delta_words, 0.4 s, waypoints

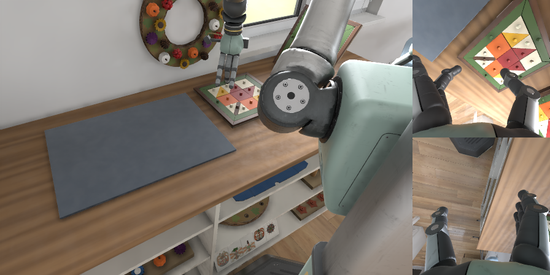R 620 399 702, 0 100 -1, -74 1 67, 126, tips 0 -75 145, 23 74 147, 0 74 147, -23 74 147. L 100 470 876, 2 100 1, 25 -2 97, 74, tips 0 46 145, 23 -103 129, 0 -45 147, -23 -99 132. Base. Camera 646, 2 67 74, 100 -3 0

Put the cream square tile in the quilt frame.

R right 0 tipaway 0m500500500r500500500 L left 12 down 1 near 24 cw 1 tipleft 1 open 5t500503500i500500500m500498500r500496496 B500500500
